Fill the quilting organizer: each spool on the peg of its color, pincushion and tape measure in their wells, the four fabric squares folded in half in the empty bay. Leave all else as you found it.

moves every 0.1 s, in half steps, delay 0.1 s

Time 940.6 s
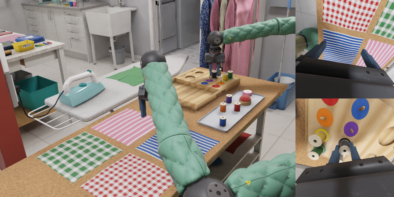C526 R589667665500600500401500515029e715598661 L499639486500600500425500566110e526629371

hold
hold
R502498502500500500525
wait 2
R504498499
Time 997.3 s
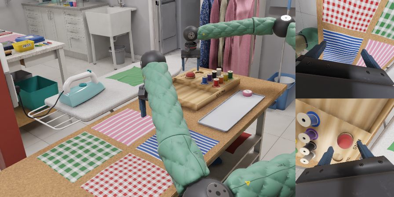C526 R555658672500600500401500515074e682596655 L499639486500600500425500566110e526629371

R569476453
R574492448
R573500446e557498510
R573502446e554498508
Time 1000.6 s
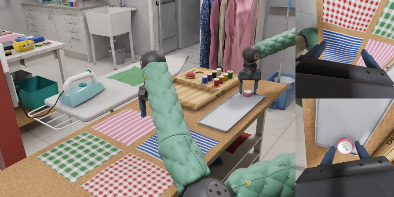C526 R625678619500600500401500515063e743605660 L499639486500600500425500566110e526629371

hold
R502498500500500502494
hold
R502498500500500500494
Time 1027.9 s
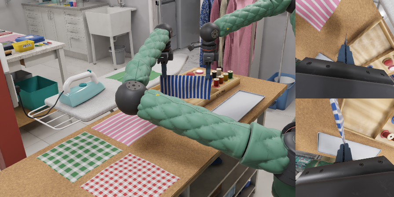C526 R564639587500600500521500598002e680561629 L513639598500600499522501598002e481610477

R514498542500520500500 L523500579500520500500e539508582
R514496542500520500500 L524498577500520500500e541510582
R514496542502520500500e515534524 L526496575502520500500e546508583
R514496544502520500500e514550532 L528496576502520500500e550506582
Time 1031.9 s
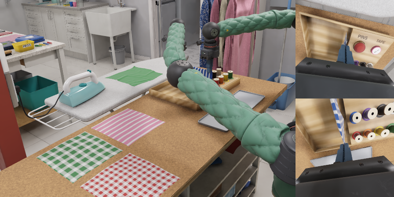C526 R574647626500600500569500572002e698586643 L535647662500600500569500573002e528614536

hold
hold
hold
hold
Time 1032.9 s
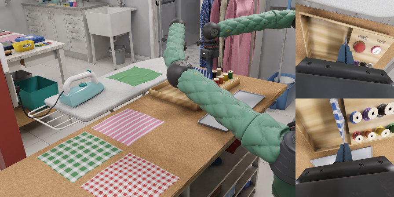C526 R573647625500600500569500572002e698586643 L535647662500600500569500573002e528614536

R491516487503500497500e473514511 L489516485503500497500
R487516482506500495500e461518514 L485518481506500495500
R484514479507500493500e451508509 L483514478509500492500
R481512476509500492500e449494503 L481512476510500491500
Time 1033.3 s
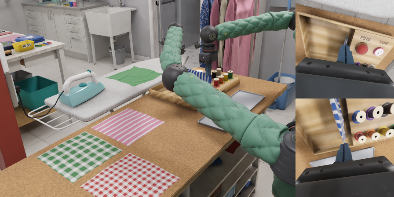C526 R571651623503600503569496572002e694587644 L533651660502600503569496573002e522616533

R481510476509500492500 L481510476510500491500
R484514477510500491500 L484512477509500492500
R484516479510500491500 L484514479510502491500
R485516481510500491500 L485514481510502491500
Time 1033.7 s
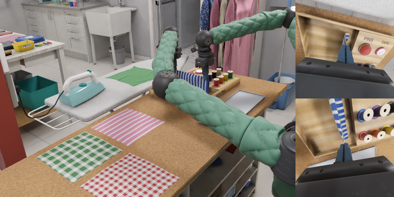C526 R568654619509599510568487572002e686584644 L529654655508599510568487572002e513621526

R485514481510500491500 L485516481510500491500
R485516481510500491500 L487516482510500491500
R485516481512500489500 L485516481510500488500e474536480
R485516481512500489500 L485518481510500488500e474534478
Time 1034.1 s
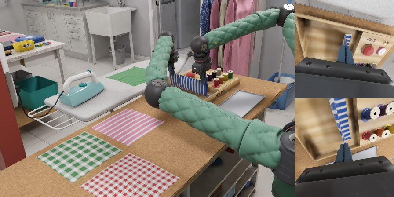C526 R564658616516597517567477571002e676580642 L526658652515597517567477570002e504626519

R485516481512500489500 L485516481512500489500
R487516482510500491500 L485516481512500489500
R487518482510500491500 L487516482512500489500
R487518482510500491500 L485516481512500489500
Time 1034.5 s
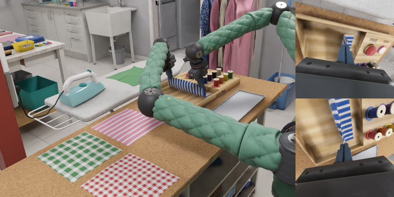C526 R561662613523594524565467568002e665576639 L523662649523594524565467568002e497632512

R487516482512500489500e436490483 L487518482510500491500
R487516482512500489500 L487516482510500491500
R485516481512500489500 L487516482510500488500
R485516481510500491500 L485516481512500489500
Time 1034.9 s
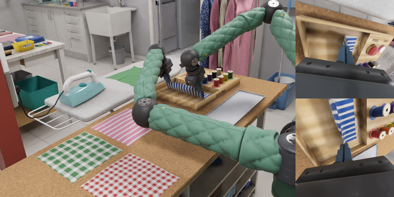C526 R558666609530590532562456565002e654573635 L520666646529590531562457565002e492640506

R487516482510500491500 L487518482510500491500
R487516482510500491500 L487516482510500491500
R487516482510500491500 L487516482512500489500
R484518482512500489500 L484518482512500489500
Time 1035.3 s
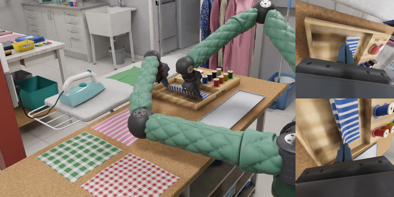C526 R555670606536585538559448562002e643572632 L517670643536585538559448562002e487648499

R487518482512500489500 L487516482512500489500
R487516482510500491500 L487516482510500491500e491538481
R488514484509500492500 L488514484509500492500
R491508487507500493500 L492508488507500493500
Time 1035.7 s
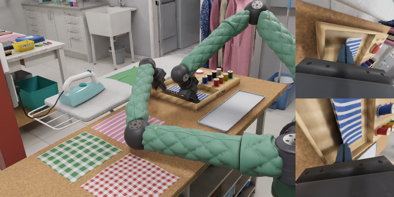C526 R552675603542579544555439557002e632572627 L514675639542579544555439557002e484656492

R495506491504500496500 L495504491506500495500
hold
hold
hold
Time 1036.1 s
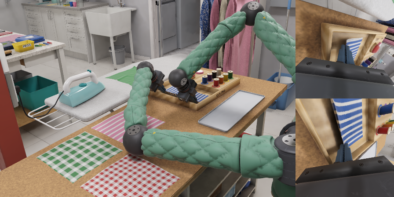C526 R551676602544577547553436556002e627572625 L513676638544577547553436555002e482659489

L500498497
hold
hold
L501496499
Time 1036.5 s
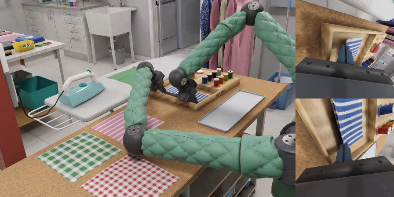C526 R551676602544577546553436556002e627572625 L513676638544577547553436555002e482659489

hold
R500496497501500499500 L501496499
hold
hold
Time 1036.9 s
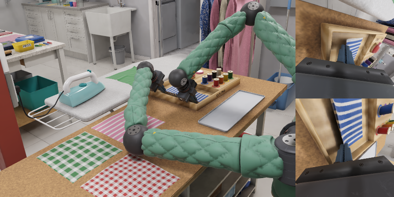C526 R551676602544577547553436555002e627572625 L513676638544577547553436555002e482659489

hold
R501498499500500500512 L501498499500500500512
hold
hold
L500498497
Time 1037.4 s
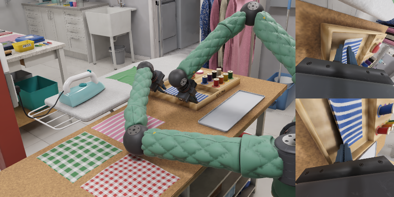C526 R551676602544577547553436556005e626572625 L513676639544577547553436555014e482659489

hold
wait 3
R496494493 L497494494
R492490488 L493490490
R487482482e476498489 L487482482
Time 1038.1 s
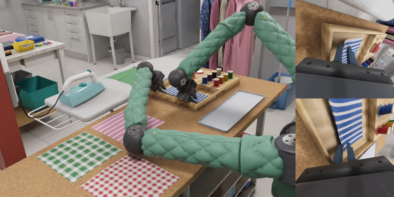C526 R551676602544577547553436556014e626572625 L512676638544577547553436555014e482659489

R484476479e475496485 L483476478
R481468476 L481468476
R483466478 L484464479
R484462479 L485460481
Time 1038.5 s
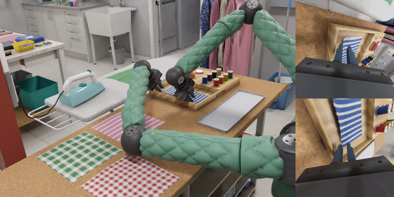C526 R548672598544576547553436556014e624570622 L509672635544577547553436555014e481658486

R485464481 L485462481
R485464481 L484464479e496484496
R487466482 L485466481
R489474485 L489472485
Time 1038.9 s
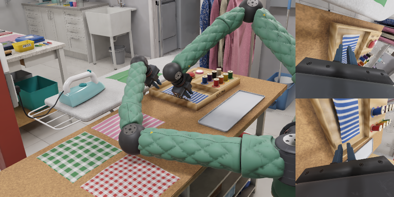C526 R544664594544577547553436556014e622567619 L505664631544577547553436555014e479655483

R493482490 L495482491
hold
hold
R501496499
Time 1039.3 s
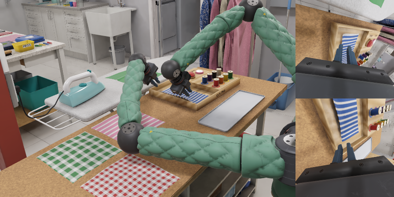C526 R542662593544576547553436555014e622565617 L504662629544577547553436555014e478652482

hold
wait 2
R503498500 L501496499
hold
L504496499
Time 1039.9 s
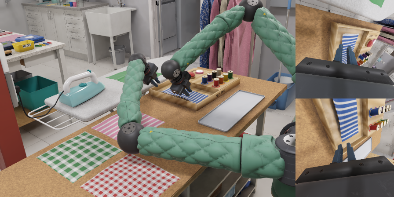C526 R542661593544576547553436555014e622565617 L504662629544577547553436555014e478652482

hold
L501496499
hold
L499496496
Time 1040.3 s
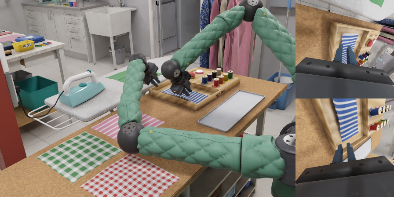C526 R543662593544576547553436555014e622565617 L504662629544577547553436555014e478652482

R500496497499498501500 L496494493499496501500
R499494496497494503500 L491494487497492503500
R497492494494490505500 L485492481496490504500
R495492494493486507500 L479492474494486505500
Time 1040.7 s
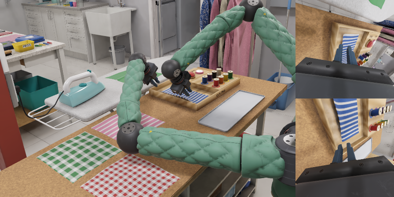C526 R542661593543577547552437557014e622565618 L503661628542578547552437557014e478652481

R492492494493482507500 L472488466491482508500
R490490492491478508526 L466488460488478508526e489472473
R488486490487474509500e515512519 L460486453487474509500
R485486492484472509500e517514522 L457486447484472509500
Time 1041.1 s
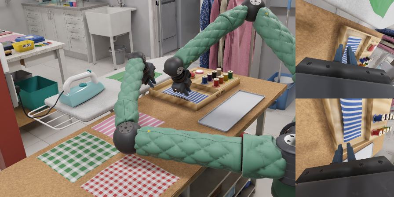C526 R540660592533582547547442567014e626566620 L497660622533582547547443567014e475647474

R482486492484470509500 L456484443484470509500
R480488493484470509500 L457488441483470508500
R478488493483468508500 L455488438483470508500
R476492492484468506500 L458490439484470506500
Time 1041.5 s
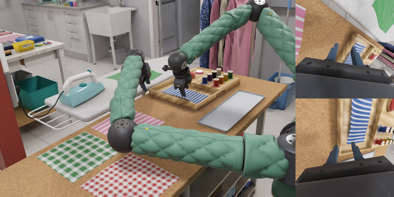C526 R537658590518588543535453581040e632568624 L488658611518589543535454581040e472639465

R473494492486468505500 L456492437486468505500
R472494490486470502500 L459494437484470504500e494480470
R471496492486472502500 L459496437486470502500e494480467
R468498491486472502500 L463498436487470501500e494486467
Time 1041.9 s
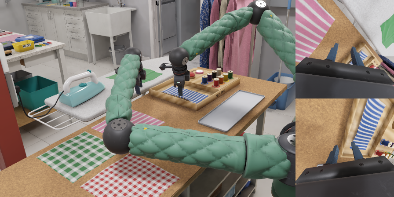C526 R531657589507593536517464592040e634572629 L479657598506593535517464592040e470634456

R466500490489470502500 L463498436487470501500e495492464
R465500488489470502500 L462500435487472501500e496494469
R464504490489470499500 L465500435489472499500
R461504490489472499500 L466504436489472499500
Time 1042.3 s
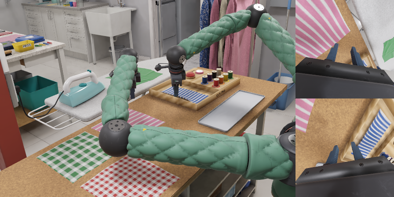C526 R524657587499596528498472596040e633577631 L471657586499596528498472596040e469630447

R459504488492472500500e464528503 L468504438490472498500
R459504488492472500500e463526501 L469504436490470498500
R458504487490470498500 L470502435490470498500
R458504487490472498500 L473502438490472498500
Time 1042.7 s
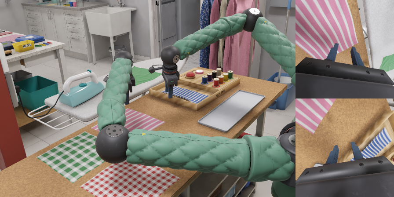C526 R515658585495598521478479595040e628582632 L464658572496598520477479595040e468629437

R454506488490470498500 L473506438490472498500
R454506488492472497500 L476506441492472497500e499504472
R452504489492470497500 L476504438490470495500e500500470
R453504486492472497500 L477502439490472495500e500502473
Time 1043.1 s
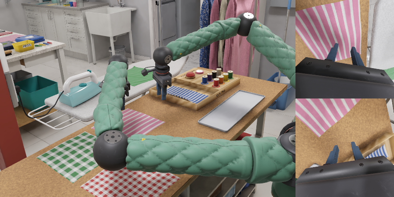C526 R506660582494599513458486590040e621587632 L458660560494599513458486590040e468629428

R451504485490472495500 L477502439490472495500e500508473
R450504483492472494500 L480504442492472494500e500508476
R450508483493472495500 L481508444492472494500e501506475
R450514483493472495500 L483512445493472495500
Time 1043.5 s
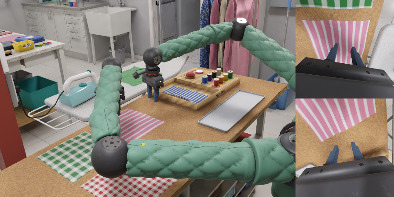C526 R495661579496600506441493580040e612592629 L453661547496600506441493580040e468629420

R454524485493474495500 L485522451493474495500
R462536488494480497500 L489534461495480494500
R476546492497486497500 L494546476496488496500
R489550497e469538493 L499550487499492499500
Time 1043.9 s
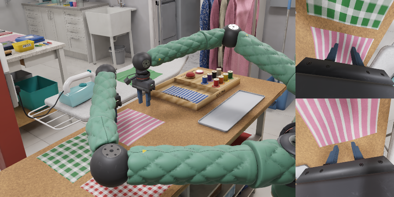C526 R485667576499600501427499568040e602599626 L449666537499600501427499568040e468631413

R499546499e478530496 L502548496
R503540500e482528498 L503538500
R504532502 L503530500
R503522500 L503522500
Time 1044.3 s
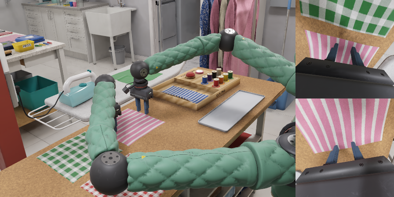C526 R483677576500600500425500566040e599604625 L448676536500600500425500566040e468635411

R503514500 L503514500
R503508500 L503506500
hold
hold
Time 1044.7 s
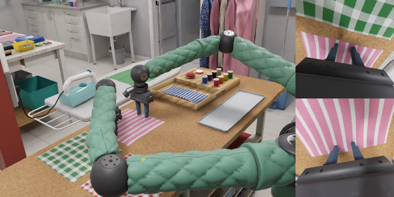C526 R483681576500600500425500566040e598606626 L448681536500600500425500566040e468637411

hold
hold
hold
R504498502 L503496503
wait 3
